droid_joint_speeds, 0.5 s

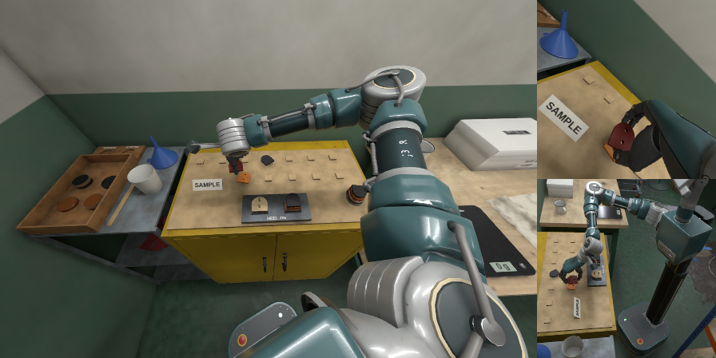R joints 101 44 -112 113 53 -72 94, 562 -132 103, 0 0 -100, 96 -27 0, 45, tips 15 17 124, 24 77 125, 6 77 125, -10 42 56, -22 42 51. Torso joints 745. Base. Head -27 51. Camera 122 -39 561, 56 -28 -78, -45 -89 0

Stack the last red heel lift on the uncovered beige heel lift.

[0.02, 0.24, -0.06, 0.75, -0.12, -0.47, 0.57, 0.68, 0.000, 0.000, 0.000, 0.000, 0.000, 0.000, 0.000, 0.000, 0.000, 0.000, 0.000, 0.000, 0.000, 0.000, 0.000, -0.001, 0.000, 0.000, 0.000, 0.00, 0.00]
